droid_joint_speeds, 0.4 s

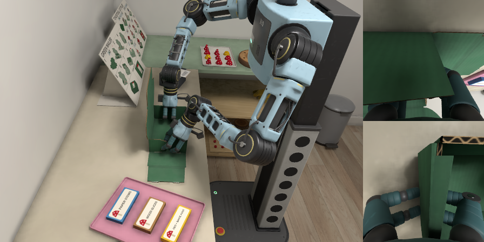R joints 77 30 -123 92 77 -44 -20, 412 -106 764, 0 14 -99, 1 99 14, 4, tips 19 -11 106, 19 9 106, -19 9 106, -19 -10 105. L joints 20 31 -68 107 0 -80 -19, 412 105 785, 50 9 -86, -4 100 8, 0, tips 19 6 128, 19 -7 127, -19 -5 130, -19 8 130. Torso joints 760. Base. Camera 403 959 1558, -4 -80 -60, -100 1 5

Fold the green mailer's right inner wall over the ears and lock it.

[0.02, 0.04, -0.02, 0.00, 0.10, 0.09, -0.10, 1.00, 0.000, 0.001, 0.002, 0.000, -0.005, -0.006, 0.000, -0.004, 0.000, 0.000, 0.000, 0.000, 0.00, 0.00, 0.00, 0.00, 0.00, 0.00, 0.00, 1.00, 0.000, 0.000, 0.000, 0.000, 0.000, 0.000, 0.000, 0.000, 0.000, 0.000, 0.000, 0.000, 0.000, 0.000, 0.000, 0.000]
